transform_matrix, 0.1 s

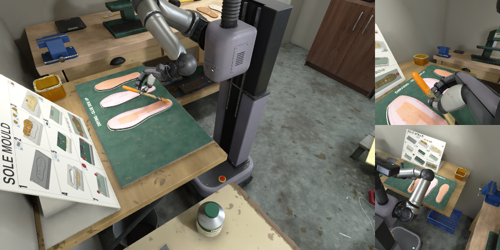R 441 1 116, 71 -1 -71, 6 -100 7, 9, tips 12 28 104, 19 51 105, 5 48 105, -9 36 47. Base. Camera 642 639 597, -37 -59 -72, -84 54 0
matrix: 0.706 0.060 0.706 0.441 0.091 -0.996 -0.007 0.001 0.703 0.069 -0.708 0.116; gripper: 0.009; thumb: 0.012 0.028 0.104; index: 0.019 0.051 0.105; middle: 0.005 0.048 0.105; ring: -0.009 0.036 0.047
base: 0.000 0.000 0.000

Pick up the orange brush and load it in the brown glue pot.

matrix: 0.709 0.057 0.703 0.497 0.088 -0.996 -0.008 -0.003 0.700 0.068 -0.711 0.114; gripper: 0.000; thumb: 0.012 0.039 0.100; index: 0.019 0.047 0.104; middle: 0.005 0.041 0.102; ring: -0.009 0.035 0.048
